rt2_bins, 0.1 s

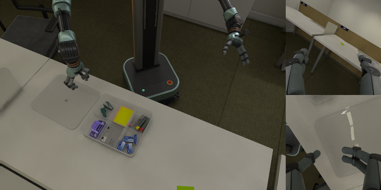R 359 -546 832, 3 -5 -100, 45 -89 6, 51, tips 0 -41 141, 12 27 131, -12 27 131. L 510 254 897, 88 -46 -14, -36 -83 43, 126, tips 0 75 145, 12 -74 147, -12 -74 147. Camera 1078 -468 1756, -50 19 -85, 33 94 1

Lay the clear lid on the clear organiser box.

0 117 127 124 128 128 141 193 128 132 127 128 125 128 128 125 128 128 128 128 128 128 128 0 128 128 128 128 128 128 128 128 128
